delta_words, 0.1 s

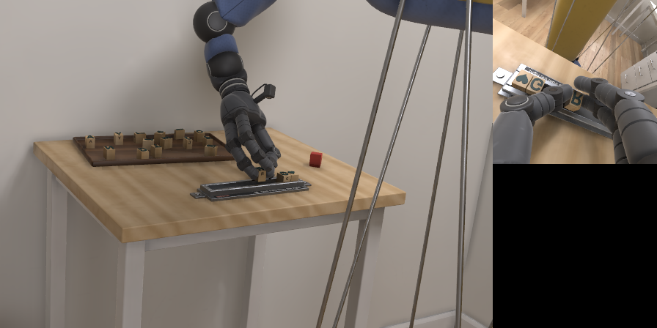R 71 427 1386, 35 59 -73, -66 -39 -64, 4, tips 0 -14 175, 15 8 176, -15 18 178. Base. Camera 1273, 3 29 96, 100 -9 0

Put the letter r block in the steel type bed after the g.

R left 1 down 6 near 1 tipaway 0 close 4t500505498i500501500m500492497 B500500500
